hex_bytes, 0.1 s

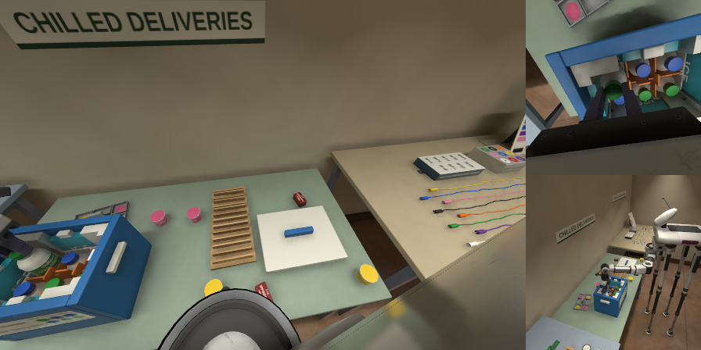R -622 445 184, -1 100 0, 99 1 17, 30. Base. Camera 659, 0 70 72, 100 0 0

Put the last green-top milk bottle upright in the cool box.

7FB8028D6800800800CD8800800800
